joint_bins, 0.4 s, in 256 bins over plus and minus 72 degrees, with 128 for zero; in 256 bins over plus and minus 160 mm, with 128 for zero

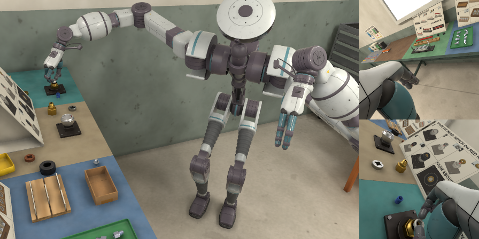R joints 108 125 -89 87 131 -46 -58, 301 -929 858, 6 -12 -99, 100 2 6, 7, tips 25 37 134, 27 74 135, 9 56 79. L joints 104 52 -28 129 69 -115 53, 619 256 1081, 0 0 -100, -100 0 0, 119, tips 21 14 152, 30 -130 154, 6 -130 154. Torso joints 280. Base. Camera 1646 207 1675, -82 -25 -52, -34 94 8

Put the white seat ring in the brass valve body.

129 125 127 123 132 121 128 0 128 128 128 128 128 128 128 128 128 128 128 128 128 128 128 128 255 128 128 128 128 128 128 128 128 128 128 128 128 128
